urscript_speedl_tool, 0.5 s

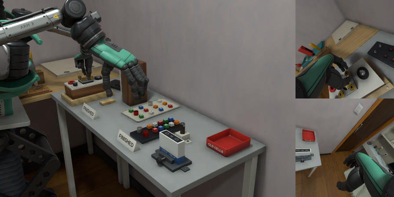R -67 302 767, 1 100 -1, 98 -1 -19, 60, tips 15 9 124, 21 84 125, 4 84 125, -12 85 122, -27 87 109. L -320 526 1612, 0 100 0, 52 0 -86, 24, tips 15 -27 124, 24 -67 125, 7 -66 125, -10 -40 66, -21 -39 59. Base. Camera 645, -1 39 92, 100 3 0

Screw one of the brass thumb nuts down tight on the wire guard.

speedl(in_tool([0.000, 0.000, 0.000, 0.00, 0.00, 0.00]), a=5) # right
rq_move(94) # right
set_thumb([0.000, 0.000, 0.000]) # right
set_index([0.000, 0.000, 0.000]) # right
set_middle([0.000, 0.000, 0.000]) # right
set_ring([0.000, 0.000, 0.000]) # right
set_little([0.000, 0.000, 0.000]) # right
speedl(in_tool([-0.002, -0.002, 0.002, 0.00, 0.00, 0.00]), a=5) # left
rq_move(218) # left
set_thumb([0.000, -0.011, 0.000]) # left
set_index([0.000, 0.010, 0.000]) # left
set_middle([0.000, 0.010, 0.000]) # left
set_ring([0.000, 0.000, 0.000]) # left
set_little([0.000, 0.000, 0.000]) # left
set_base([0.000, 0.000, 0.000])
